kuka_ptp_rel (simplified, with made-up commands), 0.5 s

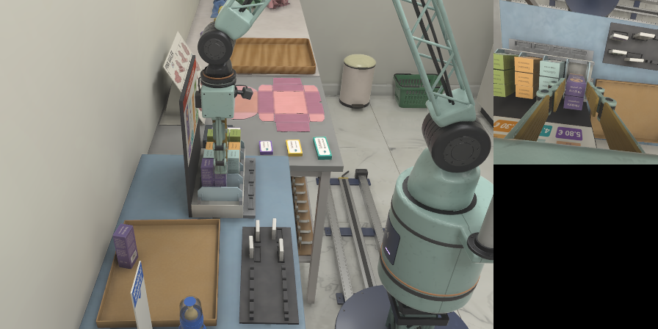R joints 5 23 121 0 36 -4, 638 -51 165, 0 0 -100, 0 100 0, 51. Torso joints 63. Camera 556 1067 914, 1 -83 -56, -100 -1 0

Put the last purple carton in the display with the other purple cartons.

PTP_REL {A1 -1.75, A2 -4.18, A3 -4.12, A4 -0.17, A5 9.10, A6 -5.92}
